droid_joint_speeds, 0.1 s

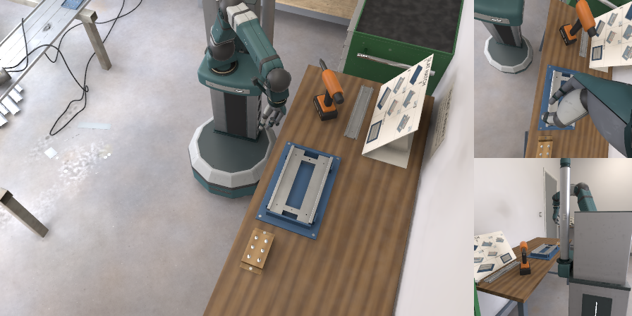R joints -41 20 78 82 -101, 461 304 330, 48 -36 -80, -63 49 -60, 12, tips 15 28 124, 15 65 125, 7 43 74. Torso joints 587. Base. Camera 1323 509 1542, -50 -18 -85, -30 95 -3

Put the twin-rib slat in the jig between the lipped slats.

[0.00, 0.00, 0.00, 0.00, 0.00, 0.88, 0.000, 0.000, 0.000, 0.000, 0.000, 0.000, 0.000, 0.000, 0.000, 0.000, -0.318, 0.000, 0.00]
